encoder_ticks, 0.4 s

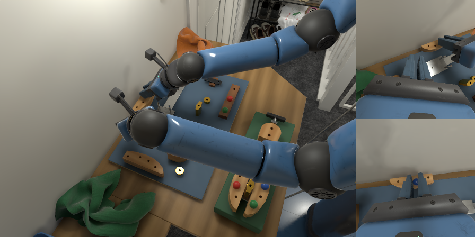R joints -31 25 60 -29 -48 -138, 669 50 64, 72 2 -70, 3 -100 0, 17. L joints 8 11 90 30 -67 136, 631 193 108, 59 -38 -71, -54 -84 0, 13. Torso joints 829. Base. Camera 320 488 672, 28 -51 -82, -91 -40 -6
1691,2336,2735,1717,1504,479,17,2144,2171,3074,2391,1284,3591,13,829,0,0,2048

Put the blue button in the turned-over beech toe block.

1700,2302,2779,1728,1500,462,7,2144,2170,3075,2390,1283,3591,13,828,0,0,2048
